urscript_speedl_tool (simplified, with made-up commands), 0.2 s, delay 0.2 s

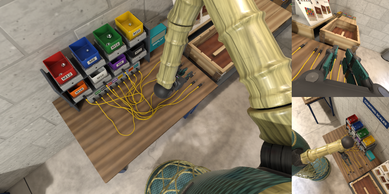R 212 818 500, 63 45 64, 71 1 -70, 25. Camera 984, -2 92 40, 100 2 0

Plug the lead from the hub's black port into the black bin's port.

speedl(in_tool([-0.093, 0.041, 0.134, -0.14, 0.00, 0.07]), a=5)
rq_move(199)
